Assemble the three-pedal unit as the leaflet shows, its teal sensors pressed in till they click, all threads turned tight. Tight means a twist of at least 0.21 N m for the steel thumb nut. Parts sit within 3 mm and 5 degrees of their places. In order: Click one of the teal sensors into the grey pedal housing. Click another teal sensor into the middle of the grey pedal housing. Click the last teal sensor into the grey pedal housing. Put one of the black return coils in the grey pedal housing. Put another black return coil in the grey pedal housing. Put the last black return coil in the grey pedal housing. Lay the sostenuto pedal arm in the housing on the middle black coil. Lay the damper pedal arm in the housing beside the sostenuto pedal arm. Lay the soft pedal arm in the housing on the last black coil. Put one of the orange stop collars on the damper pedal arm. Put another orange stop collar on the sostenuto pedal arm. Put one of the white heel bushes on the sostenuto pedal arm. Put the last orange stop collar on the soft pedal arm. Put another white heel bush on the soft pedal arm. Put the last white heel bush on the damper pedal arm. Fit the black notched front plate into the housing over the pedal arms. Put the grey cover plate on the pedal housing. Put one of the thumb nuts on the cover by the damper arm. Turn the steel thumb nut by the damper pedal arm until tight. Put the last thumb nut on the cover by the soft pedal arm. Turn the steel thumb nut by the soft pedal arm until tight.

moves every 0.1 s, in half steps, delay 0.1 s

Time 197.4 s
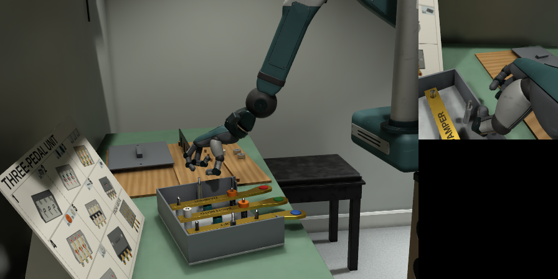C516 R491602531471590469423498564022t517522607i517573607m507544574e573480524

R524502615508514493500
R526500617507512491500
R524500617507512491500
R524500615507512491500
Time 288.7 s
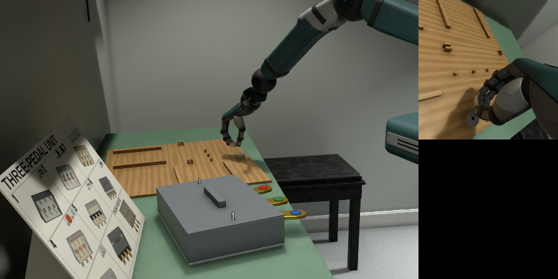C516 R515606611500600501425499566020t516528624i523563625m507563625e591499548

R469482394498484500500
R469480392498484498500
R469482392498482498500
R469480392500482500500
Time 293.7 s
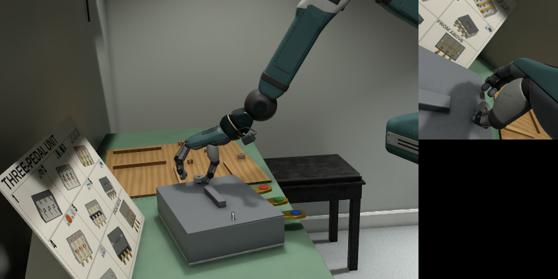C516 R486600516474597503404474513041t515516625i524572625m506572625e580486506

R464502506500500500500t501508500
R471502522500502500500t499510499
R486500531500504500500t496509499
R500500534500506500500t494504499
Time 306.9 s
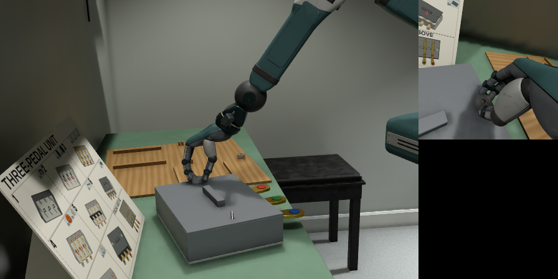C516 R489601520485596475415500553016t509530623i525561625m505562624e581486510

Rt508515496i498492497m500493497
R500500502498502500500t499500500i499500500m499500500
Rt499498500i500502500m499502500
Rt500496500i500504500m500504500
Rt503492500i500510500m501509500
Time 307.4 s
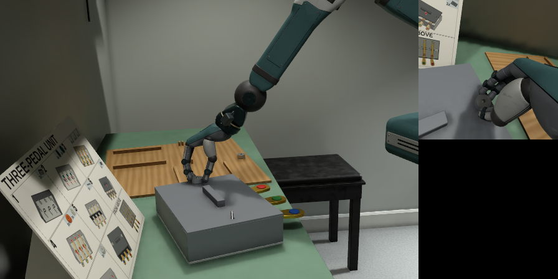C516 R489601520484596475415500553020t507528623i525562625m505563625e581486510

Rt506492501i499510500m501509501
R500500498506492498500t506496501i499506500m501506501
R498500498516480493500m501502501
R496498494527460488500
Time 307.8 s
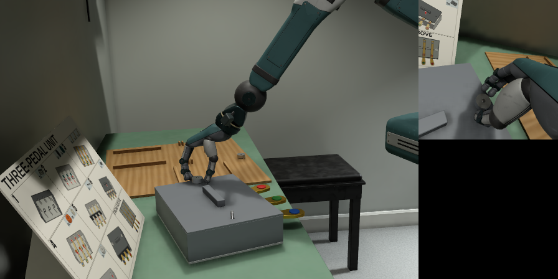C516 R489601520486596477414500550037t513520624i524572625m506572625e581486510

R497498492541442483500t501501500m500499500
R497498490549430487500
R499500488554426492500
R501500488548434497500
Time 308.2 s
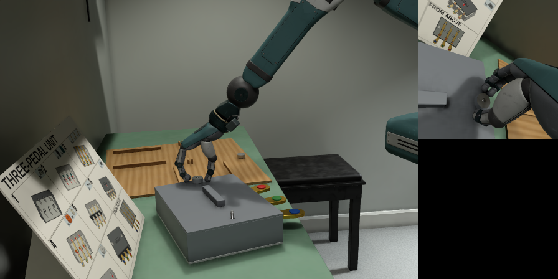C516 R489601519499600499402499518036t515521624i524572625m506572626e580487508

R501500492538448500500i500499500m500498500
R502500496526466502500t500504500i500495500m500495500
R502500496514482503500m500495500
Rt500504500i500495500m500495500
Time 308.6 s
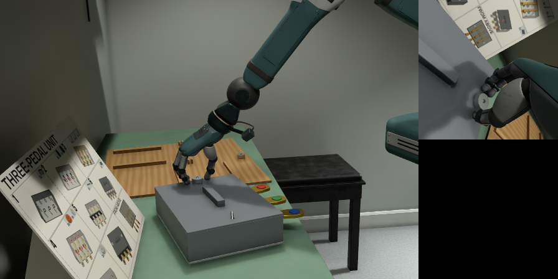C516 R489601519495596526402500480033t515522624i524571625m506570626e580486506

R502502500502498500500t500503500i500495500m500495500
Rt500503500i500495500m500495500
Rt500499500i500495500m500494500
R500502500t500498500i500494500m500499500
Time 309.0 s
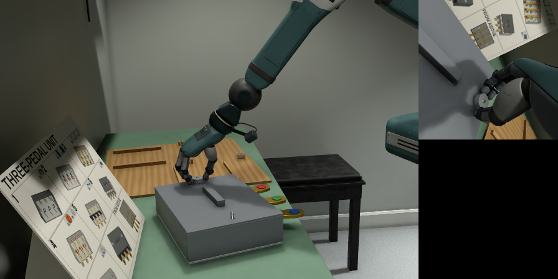C516 R489601519493596529403500476024t515526624i524565626m506564626e580486506

Ri500496500
R502502502494506498500t501515497i499494498m500493497
R500502504488516497500t503528491i498488495m499486494
R500502506480526497500t504536486i497483493m499482491
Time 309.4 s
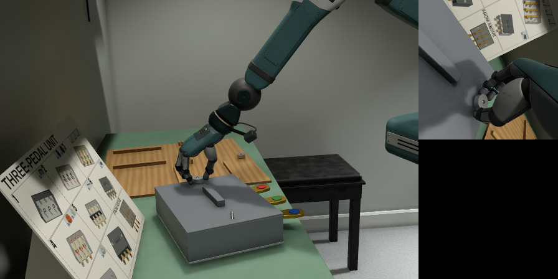C516 R489601519493596528403500478021t515525624i524561626m506562626e580486506

R500500506476532498500
R498500506474536498500m499481491
R501500508472538500500
R501500508474538502500t507534486
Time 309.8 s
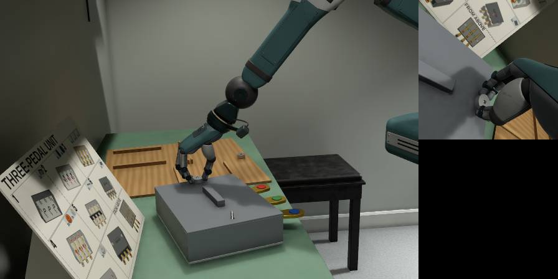C516 R488601519499599513400500498018t512528624i524559625m507562625e580487507

R503500510474536504500
R503500510474536504500t511534486
R505502510474536506500
R505502510474536508500t514534486m497479490
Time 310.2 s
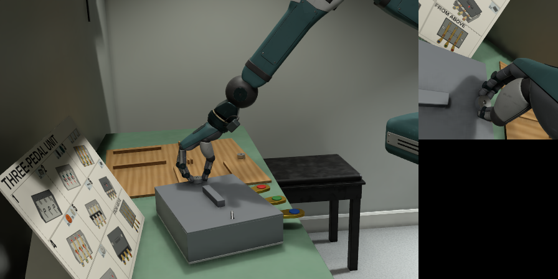C516 R488601519498600493403500526017t508528623i524558625m508563625e580487509

R507502508477534510500
R505502508479530509500
R505502510481528509500
R505500508484522507500t516532486i496485493
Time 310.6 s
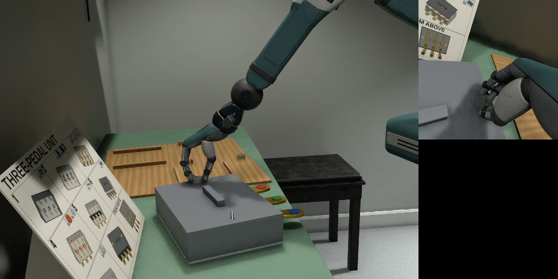C516 R489601519490598480410500544015t508530623i525559625m504562625e581486509

hold
Rt518532486i495484493
R502502506
Rt518531487
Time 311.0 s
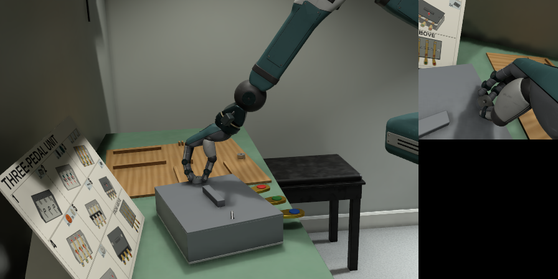C516 R489601519485596475415500552015t507531623i525558625m504563625e581486509

Rt509516496i498492497m501490496
R503502508498504500500t499500500i501499500m501500500
Rt499498500i501502500m500502500
Rt500496500i500504500m499504500
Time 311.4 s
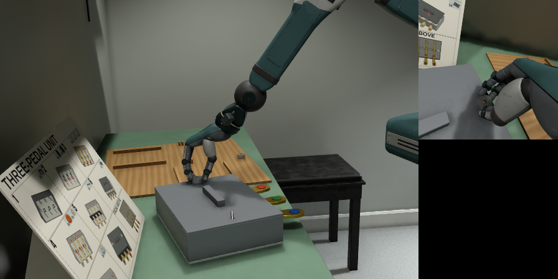C516 R489601519484596475415500553018t507529623i526559625m504563626e581486510

Rt503492500i500512499m500510500
Rt506491501i499512499m501511500
R500502500506492498500t506496501i498509500m501511500
R496500496516480493500t505499501i498503501m502503500
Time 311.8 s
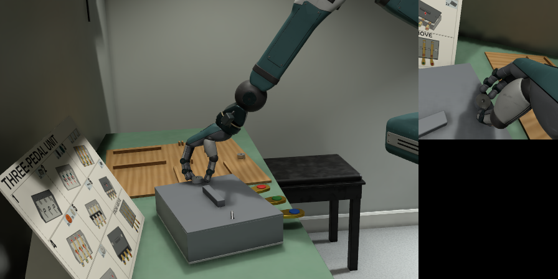C516 R489601520484595475416500554033t510522623i526569625m504571625e581486510

R496498494527460488500m502498500
R495498492541442483500t502501500i500499500
R497498490549430487500t501501500i500499500
R499498488554426492500m500499500
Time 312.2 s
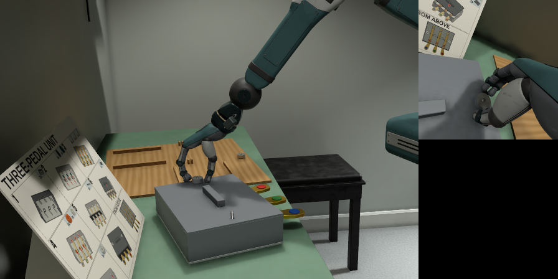C516 R489602520496599490405499530037t514521624i524573625m506573625e580487509

R501498490548434497500
R501500492538448502500i500499500m500499500
R502502494526466502500t500504500i500495500m500495500
R502502496514482501500i500495500
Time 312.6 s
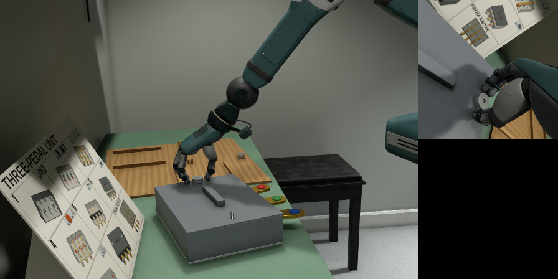C516 R489601519495597525402500481035t515522624i524571625m506572625e580486506

Rt500504500i500495500m500495500
Rt500504500i500494500m500495500
R500502500500500500500t500499500i500494500m500495500
Ri500494500m500495500
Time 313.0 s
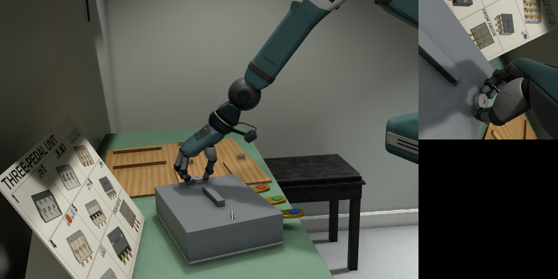C516 R489601519493596528403500476025t515525624i524565626m506565625e580486506

Ri500494500m500495500
Ri500494500m500495500
R502502502494506498500t501508499i499496499m500497499
R502502504488516497500t502522494i498491496m500492496
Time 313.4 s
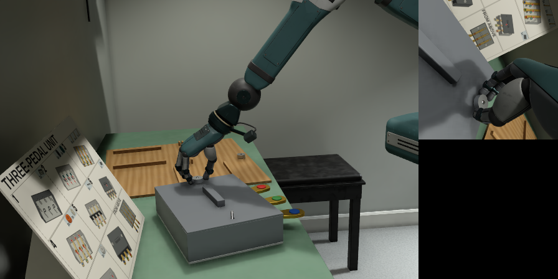C516 R488601519493596528403500476023t515523624i524561626m506561626e580486506

R502502506480526497500t504534487i497485493m499486492
R500500506476532498500t504535486i497482492m499484491
R501500508474536498500t505534486i497481492m499482491
R501500508472538500500i497482493
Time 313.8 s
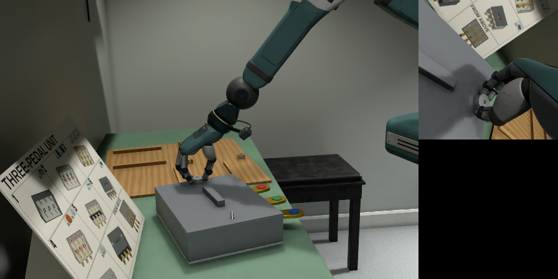C516 R489601519498598517400499492018t514528624i524560625m506562625e580487507

R501500508474538502500
R503500508474536504500i495485494
R503500508474536504500
R505500508474536506500t510534486m495481491
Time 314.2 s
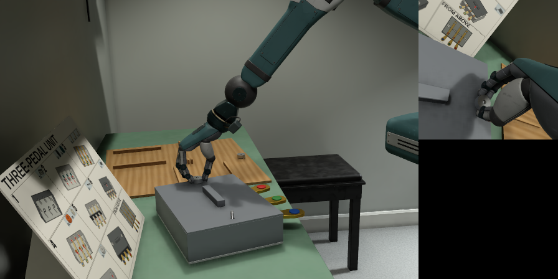C516 R488601519499600497402499520017t510528623i524558625m510562625e580487508

R505502510476536508500
R507502510477534510500
R507500512479532509500t513533487m501480491
R505500510481528509500t514532487i497484493
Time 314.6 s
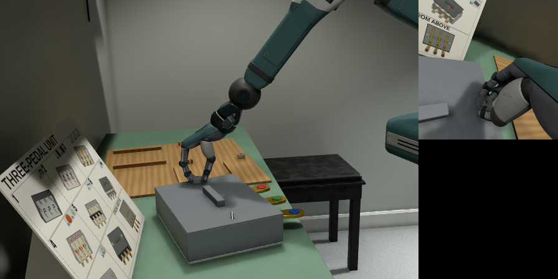C516 R489601519491598482409500542015t508530623i523558625m502562625e580486509

R505500510486520507500
R505500510492512505500
Rt516531487i497483492
hold
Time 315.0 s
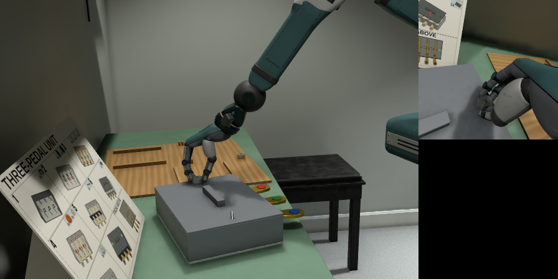C516 R488601519485596476414500552015t508530623i524558625m503562625e581486509

Rt516531488i496484493
Rt508515496i497493497m502491496
Rt499500500i499501500m500501500
Rt499498500i500502500m499502500
Rt500496500i500504500m499504500
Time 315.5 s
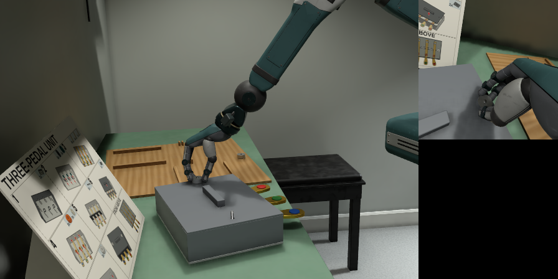C516 R489601519485596475415500552017t508529623i525559626m503563625e581486509

R502502506t503491500i500512499m500509500
Rt506491501i499513499m501511501
Rt506496501i498510499m503511501
Ri499503500m504504500
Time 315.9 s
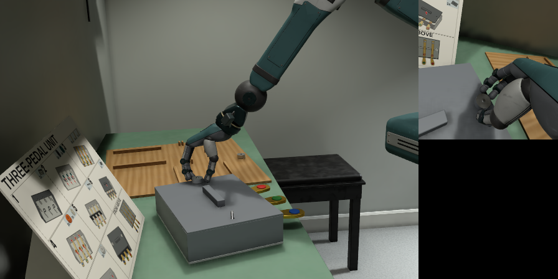C516 R489601520484596475415500553037t511520623i525572625m503573625e581486510

Rt502502501i499499501m503498500
Rt502501501i500498501
hold
hold
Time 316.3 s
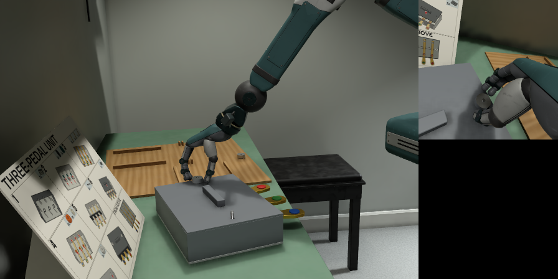C516 R489601520484596475415500553036t515521625i524572626m507572625e581486510

R500496504t500499500i500501500m500501500
R507482520502502500500t500498500i500502500m500502500
R517468541504504498500
R529476568506506496500
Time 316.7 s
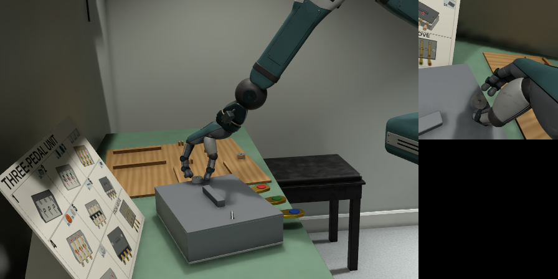C516 R490598524484596476416500554039t515520625i524574626m507574625e583484511

R538494590506508496500
R541506604508510495500
R543506607508508493500
R545506607508508493500
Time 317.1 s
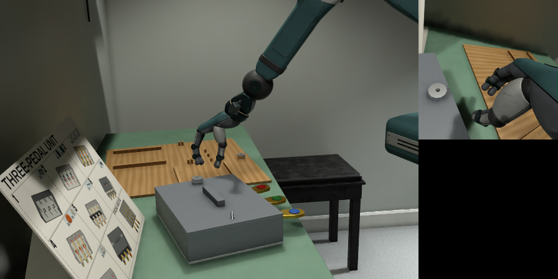C516 R498598543487597482419500559040t515520625i524574626m507574625e586482519

R543508607508508493500
R543508609508510493500
R545508611508510493500
R545506609508508493500
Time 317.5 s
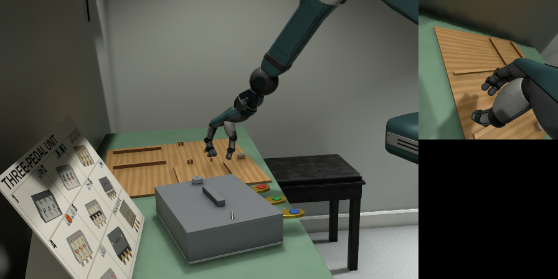C516 R505599562490599487423500563040t515520625i524574626m507574625e589483525

R545508607508508493500
R543508609508508493500
R543508609508508493500
R545506609508506493500
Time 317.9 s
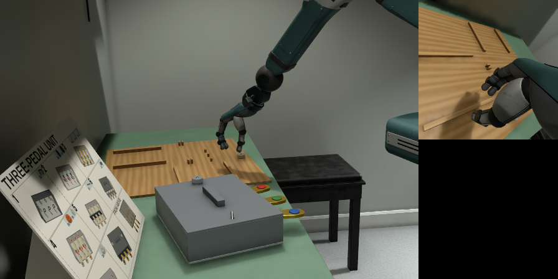C516 R514601584494599492426500568040t515520625i524574626m507574625e592486535

R545506607508506493500
R543506605508506493500
R543508601508504493500
R536506584506504496500
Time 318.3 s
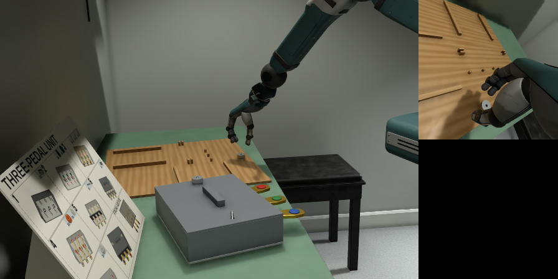C516 R523603608499600498429501571040t515520625i524574626m507574625e595491546

R526504560506504498500
R514502533
hold
hold
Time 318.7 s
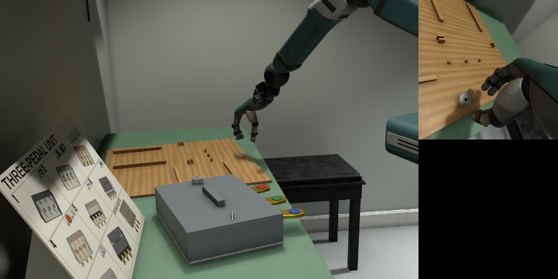C516 R527603616500600500431500572040t515520625i524574626m507574625e596494549

hold
R492516499500498500500
R482534497500496498500
R478550495
R478552495500496500500
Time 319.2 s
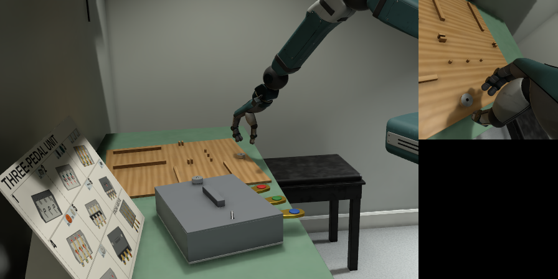C516 R525607616500600500430500571040t515520625i524574626m507574625e595497550

R486548495
R494538498
R500524498
hold
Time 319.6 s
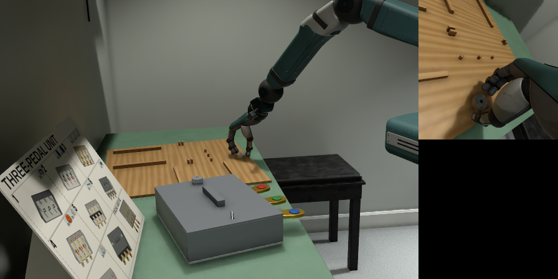C516 R522617615501600500428500570040t515520625i524574626m507574625e591505552

hold
Rt500506500i500494500m500495500
hold
Rt500506500i500494500m500495500
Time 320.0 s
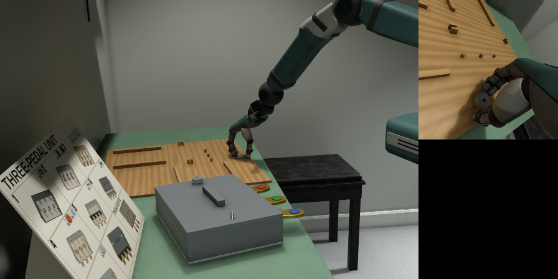C516 R522617615500600500428500570035t515522625i524571626m507572625e591505552

Rt500505500i500494500m500495500
Rt500505500i500494500m500495500
Rt500505500i500494500m500495500
Rt500500499i500498500m500495500
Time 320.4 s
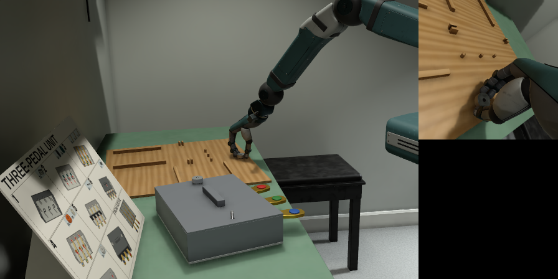C516 R522617615500600500429500570023t515528625i524565626m507566625e591505552

Rt500503499i500497499m500499499
Rt501509497i499495498m500498498
Rt501514497i499493498m499496498
hold
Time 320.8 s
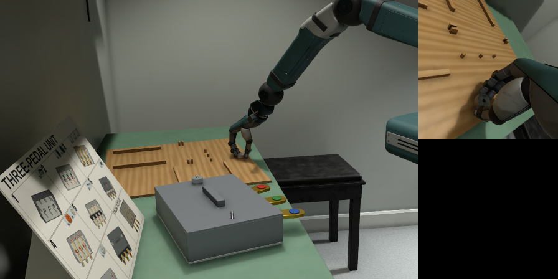C516 R522617615500600500429500570022t515527624i524563626m507565625e591505552

hold
R500474500m500495498
R499452492
R497446458500494500500t502513497i498493498m500494498
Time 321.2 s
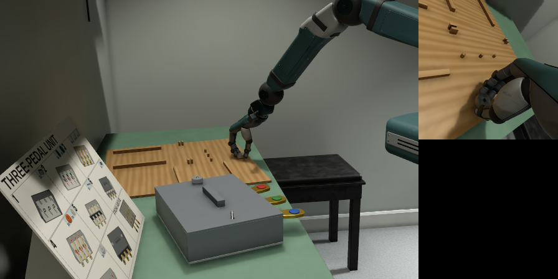C516 R522616615500600500429500570020t515529624i524563626m506565625e592504552

R493460420500490500500
R489472396500486500500
R489478389500484500500t501513496i499492498
R489480387500482498500
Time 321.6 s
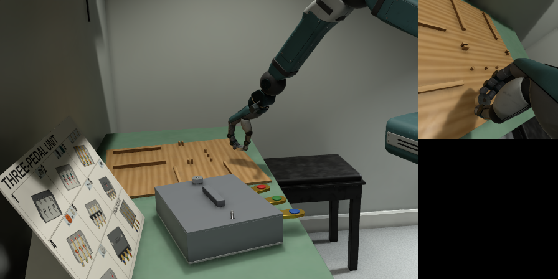C516 R521607602500600500424499565020t515529625i523563626m506564625e593493544

R486480385498482498500
R486482385498482498500
R486482383498482500500
R486482383500480500500
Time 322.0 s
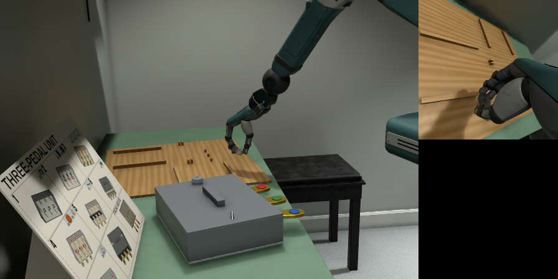C516 R519603579500600500417500555020t515529624i524563626m506564625e593484534

R486480383500480500500
R486482385500480500500
R486482385498478500500
R486482383498478498500
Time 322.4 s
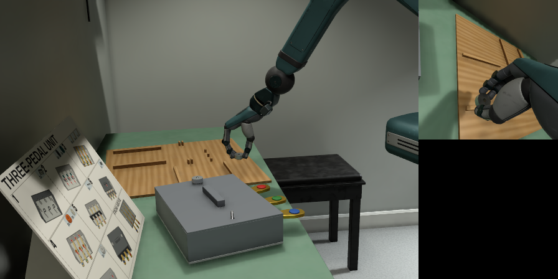C516 R517599553500600501409499541020t515529624i524563626m506564625e594476521

R486480383498478498500
R486480383500478500500
R488482383500476500500
R486480383500476500500
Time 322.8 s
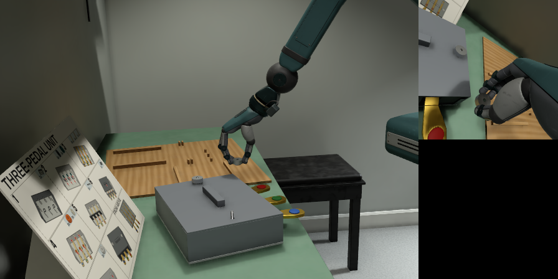C516 R514595530500600501403500526020t515529624i524563626m506564625e595472511

R488482381498476500500
R486480381498476500500
R488482381498476500500
R488480383500476500500
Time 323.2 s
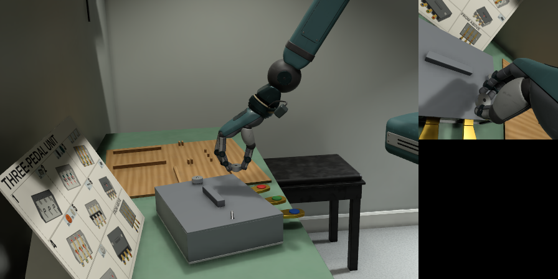C516 R512591507500600501400500509020t515529624i524563626m506564625e596470501

R488480383500476500500
R488482383498476500500
R488486383498478500500
R491498392498480500500
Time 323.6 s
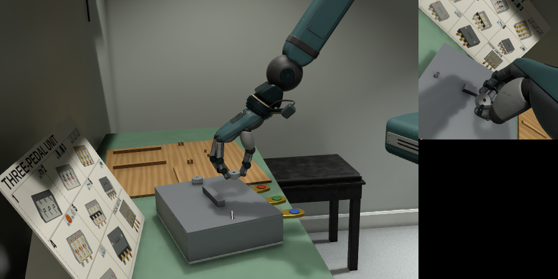C516 R510588487500600501400500494020t515529624i524563626m506564625e597469495

R492512406500482500500
R494534432500488500500
R497546458500492500500
R499534480
